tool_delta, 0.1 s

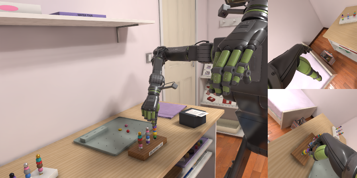R 73 397 965, 0 100 0, -40 0 -92, 2, tips 15 35 124, 17 59 125, 6 45 75, -10 41 67, -21 39 60. L 213 107 458, 0 100 0, 85 0 53, 96, tips 15 12 123, 21 -106 124, 4 -106 125, -13 -107 122, -28 -104 102. Base. Camera 511, -2 22 97, 100 7 0

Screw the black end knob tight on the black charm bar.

R500500500500500500498t502498500i499503500m500500500l500500500 L500500500500500500500 B500500500
